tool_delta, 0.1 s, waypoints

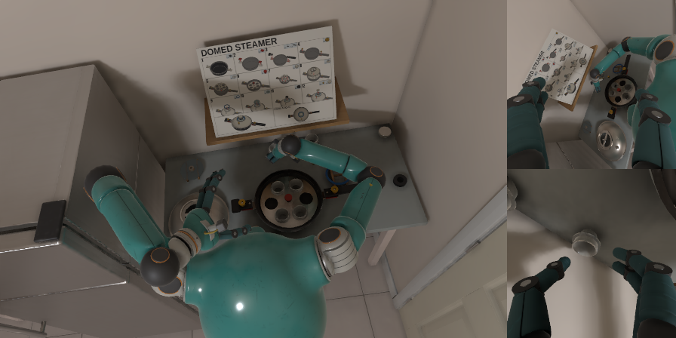R -57 1242 850, -26 83 50, -65 23 -72, 62, tips 0 -40 146, 12 39 146, -12 39 147. L -143 744 369, 47 45 76, 37 68 -64, 126, tips 0 75 145, 12 -74 147, -12 -74 147. Base. Camera 2178, -10 85 52, 99 12 0

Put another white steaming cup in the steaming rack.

R490482539503514526501t500500500i500500500m500500500 L500500500 B500500500
